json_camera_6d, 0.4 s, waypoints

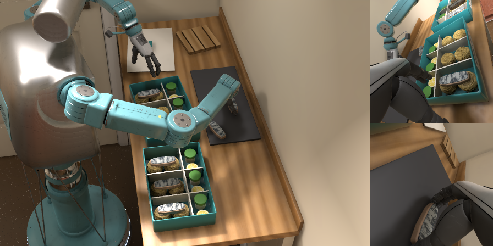R 179 -75 1980, 33 62 72, -18 -70 69, 84, tips 15 -2 125, 21 97 125, 4 97 125. L -155 -213 1986, 0 70 71, -74 -48 47, 96, tips 15 11 123, 21 -103 125, 4 -105 125. Base. Camera 1386, 0 -70 -71
{"right": {"position": [0.179, -0.075, 1.980], "rotation": [-0.927, 0.354, 0.124, -0.177, -0.704, 0.687], "gripper": 0.084, "thumb": [0.015, -0.002, 0.125], "index": [0.021, 0.097, 0.125], "middle": [0.004, 0.097, 0.125]}, "left": {"position": [-0.155, -0.213, 1.986], "rotation": [-0.671, 0.528, -0.520, -0.741, -0.477, 0.473], "gripper": 0.096, "thumb": [0.015, 0.011, 0.123], "index": [0.021, -0.103, 0.125], "middle": [0.004, -0.105, 0.125]}, "base": [0.000, 0.000, 0.000]}

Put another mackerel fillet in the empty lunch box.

{"right": {"position": [0.179, -0.079, 1.977], "rotation": [-0.943, 0.290, 0.165, -0.098, -0.714, 0.693], "gripper": 0.096, "thumb": [0.015, -0.009, 0.124], "index": [0.021, 0.103, 0.125], "middle": [0.004, 0.103, 0.125]}, "left": {"position": [-0.155, -0.213, 1.986], "rotation": [-0.671, 0.528, -0.520, -0.741, -0.477, 0.473], "gripper": 0.096, "thumb": [0.015, 0.011, 0.124], "index": [0.021, -0.105, 0.124], "middle": [0.004, -0.105, 0.125]}, "base": [0.000, 0.000, 0.000]}
